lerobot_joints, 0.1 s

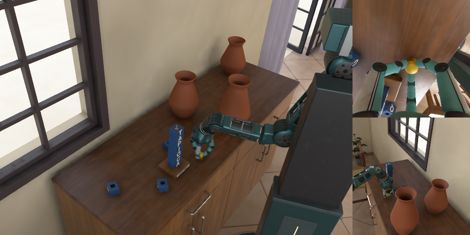R joints -92 12 84 -25 -64 -140, 105 429 31, 0 0 -100, -55 -83 0, 22, tips 0 -18 151, 17 10 151, -17 10 151. Torso joints 841. Base. Camera -996 283 1094, 77 19 -61, 27 -96 5
{"j1.pos": -92.1, "j2.pos": 12.1, "j3.pos": 83.9, "j4.pos": -24.8, "j5.pos": -63.8, "j6.pos": -139.5, "grip.pos": 15, "thumb_x.pos": 0.0, "thumb_y.pos": -18.2, "thumb_z.pos": 150.8, "index_x.pos": 16.9, "index_y.pos": 9.8, "index_z.pos": 151.2, "middle_x.pos": -17.3, "middle_y.pos": 10.0, "middle_z.pos": 150.9, "t1.pos": 841.3, "forward.pos": 0.0, "left.pos": 0.0, "turn_left.pos": 0.0}

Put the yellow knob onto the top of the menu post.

{"j1.pos": -92.1, "j2.pos": 12.1, "j3.pos": 85.1, "j4.pos": -24.5, "j5.pos": -64.9, "j6.pos": -140.1, "grip.pos": 5, "thumb_x.pos": 0.0, "thumb_y.pos": 6.5, "thumb_z.pos": 136.9, "index_x.pos": -14.1, "index_y.pos": -8.2, "index_z.pos": 128.2, "middle_x.pos": 13.4, "middle_y.pos": -7.8, "middle_z.pos": 129.0, "t1.pos": 841.3, "forward.pos": -0.2, "left.pos": 0.0, "turn_left.pos": 0.0}
